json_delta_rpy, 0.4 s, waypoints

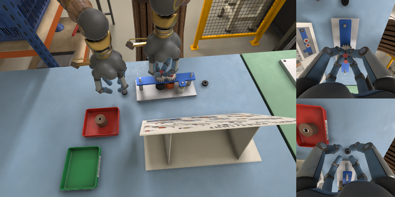R 530 -372 79, 0 0 -100, -64 76 0, 38, tips 0 -29 179, 29 0 179, 0 29 179, -29 0 179. L 542 -174 128, -1 0 -100, -79 -62 0, 14, tips 0 16 178, 17 0 178, 0 -18 178, -17 0 178. Base. Camera 961 -308 630, -52 9 -85, 22 97 -3

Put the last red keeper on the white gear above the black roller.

{"right": {"position": {"x": 0.1, "y": -0.2, "z": -0.4}, "rotation": {"roll": 0.1, "pitch": 0.1, "yaw": 0.6}, "thumb": {"thumb_x": 0.0, "thumb_y": 0.2, "thumb_z": -0.9}, "index": {"index_x": 0.3, "index_y": 0.0, "index_z": 0.8}, "middle": {"middle_x": 0.0, "middle_y": 0.4, "middle_z": 0.2}, "ring": {"ring_x": 0.2, "ring_y": 0.0, "ring_z": 0.2}}, "left": {"position": {"x": -0.8, "y": -0.9, "z": -1.2}, "rotation": {"roll": -0.3, "pitch": -0.7, "yaw": -0.6}, "grip": 0.00, "thumb": {"thumb_x": 0.0, "thumb_y": -15.4, "thumb_z": -9.8}, "index": {"index_x": -24.0, "index_y": -0.1, "index_z": -15.0}, "middle": {"middle_x": 0.0, "middle_y": 24.1, "middle_z": -15.1}, "ring": {"ring_x": 24.9, "ring_y": -0.1, "ring_z": -15.9}}, "base": {"forward": 0.3, "left": 0.3, "turn_left": 0.0}}
